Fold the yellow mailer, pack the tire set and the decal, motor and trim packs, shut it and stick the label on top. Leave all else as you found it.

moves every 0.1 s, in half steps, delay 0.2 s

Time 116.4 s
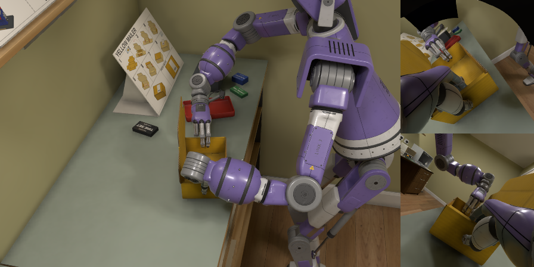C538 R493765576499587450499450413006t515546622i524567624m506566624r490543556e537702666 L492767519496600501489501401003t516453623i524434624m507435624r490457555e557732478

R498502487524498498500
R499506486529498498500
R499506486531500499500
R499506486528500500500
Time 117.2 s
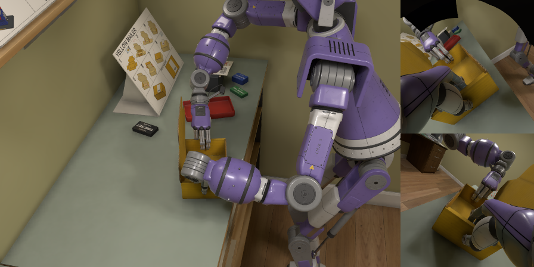C538 R493766576499598481499481402004t515545622i524564623m506564623r490542555e527682657 L492767519496600501489500401003t516453623i524434624m507435624r490456556e556732478

R502518489532498498500
R502520489530500497500e482462432
R500520493520500498500
hold
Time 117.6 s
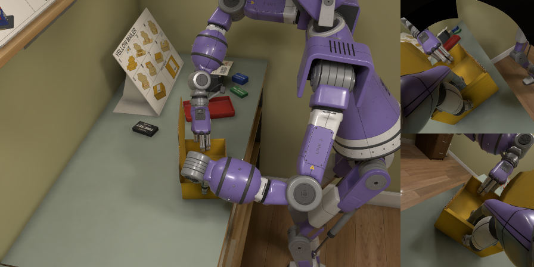C538 R493766575499600503499503400004t515545622i523563623m506563622r490543555e521670645 L492767519496600501489500401003t516453623i524434624m507436624r490456556e556731478

hold
R499514497501500498500t504522489i499493499m500494498 L500524500t503477488i499511497m499510496
R497510498t501508497i500498500m500498500 L500518500499500497500t501492497i499504499m500503499
R497506498500500500500t500499500i500501500m500501500e500508504 L498510499500500500500t500501500i500499500m500499500
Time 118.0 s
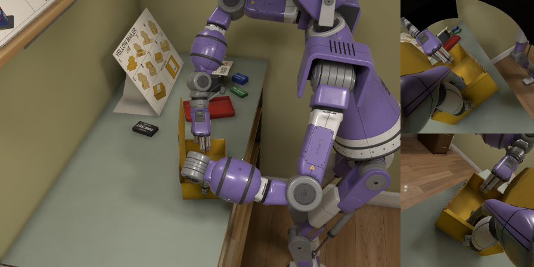C538 R493766575499600508499508400004t515544622i523563623m506563622r490543556e520667641 L492767519496600501489500401003t516453623i524434624m507436624r490456556e557731478

R496502500t500499500e501506505 L498504499t500501500i500499500
R496502500t500499500i500502500m500502500e501504503 L498502499t500501500i500498500m500498500
Rt500499500i500502500m500502500 Lt500502500i500498500m500498500
Rt500492500i500506501m500506501r500499502 Lt500508500i500494500m500494500r500501502
